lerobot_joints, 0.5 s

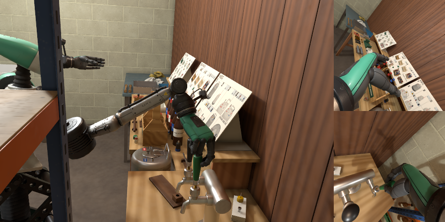R joints 22 94 13 73 51 -100 59, 366 -735 1117, -1 0 -100, 3 -100 0, 11, tips 17 34 123, 22 55 123, 7 66 126, -10 43 56, -22 41 51. L joints 63 49 -17 144 32 -88 134, 477 146 1276, 72 -69 -8, -69 -72 2, 96, tips 15 12 123, 21 -106 124, 4 -106 125, -13 -107 122, -28 -104 102. Torso joints 221. Base. Camera -180 -1202 1494, 62 72 -31, 77 -64 6
{"right_j1.pos": 22.0, "right_j2.pos": 94.0, "right_j3.pos": 12.9, "right_j4.pos": 72.8, "right_j5.pos": 50.9, "right_j6.pos": -100.0, "right_j7.pos": 58.9, "right_grip.pos": 12, "right_thumb_x.pos": 16.9, "right_thumb_y.pos": 34.3, "right_thumb_z.pos": 123.4, "right_index_x.pos": 22.4, "right_index_y.pos": 55.5, "right_index_z.pos": 122.7, "right_middle_x.pos": 7.0, "right_middle_y.pos": 65.5, "right_middle_z.pos": 125.6, "right_ring_x.pos": -10.1, "right_ring_y.pos": 42.7, "right_ring_z.pos": 56.2, "right_little_x.pos": -21.9, "right_little_y.pos": 41.5, "right_little_z.pos": 51.1, "left_j1.pos": 62.9, "left_j2.pos": 48.7, "left_j3.pos": -17.2, "left_j4.pos": 143.6, "left_j5.pos": 32.1, "left_j6.pos": -87.6, "left_j7.pos": 133.9, "left_grip.pos": 100, "left_thumb_x.pos": 15.0, "left_thumb_y.pos": 12.0, "left_thumb_z.pos": 123.1, "left_index_x.pos": 21.1, "left_index_y.pos": -105.7, "left_index_z.pos": 124.2, "left_middle_x.pos": 4.0, "left_middle_y.pos": -106.2, "left_middle_z.pos": 125.3, "left_ring_x.pos": -12.6, "left_ring_y.pos": -106.9, "left_ring_z.pos": 121.5, "left_little_x.pos": -28.1, "left_little_y.pos": -104.4, "left_little_z.pos": 102.2, "t1.pos": 221.2, "forward.pos": 0.0, "left.pos": 0.0, "turn_left.pos": 0.0}

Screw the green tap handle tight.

{"right_j1.pos": 21.2, "right_j2.pos": 95.0, "right_j3.pos": 12.5, "right_j4.pos": 72.6, "right_j5.pos": 51.9, "right_j6.pos": -100.3, "right_j7.pos": 60.7, "right_grip.pos": 1, "right_thumb_x.pos": 16.1, "right_thumb_y.pos": 47.6, "right_thumb_z.pos": 119.1, "right_index_x.pos": 22.4, "right_index_y.pos": 56.4, "right_index_z.pos": 122.7, "right_middle_x.pos": 6.0, "right_middle_y.pos": 52.0, "right_middle_z.pos": 120.5, "right_ring_x.pos": -10.6, "right_ring_y.pos": 42.3, "right_ring_z.pos": 55.7, "right_little_x.pos": -21.2, "right_little_y.pos": 40.6, "right_little_z.pos": 51.8, "left_j1.pos": 62.9, "left_j2.pos": 48.7, "left_j3.pos": -17.0, "left_j4.pos": 143.7, "left_j5.pos": 32.2, "left_j6.pos": -87.7, "left_j7.pos": 133.9, "left_grip.pos": 100, "left_thumb_x.pos": 15.0, "left_thumb_y.pos": 12.0, "left_thumb_z.pos": 123.1, "left_index_x.pos": 21.1, "left_index_y.pos": -105.6, "left_index_z.pos": 124.2, "left_middle_x.pos": 4.0, "left_middle_y.pos": -106.2, "left_middle_z.pos": 125.3, "left_ring_x.pos": -12.6, "left_ring_y.pos": -106.9, "left_ring_z.pos": 121.5, "left_little_x.pos": -28.1, "left_little_y.pos": -104.4, "left_little_z.pos": 102.2, "t1.pos": 221.2, "forward.pos": 0.0, "left.pos": 0.0, "turn_left.pos": 0.0}
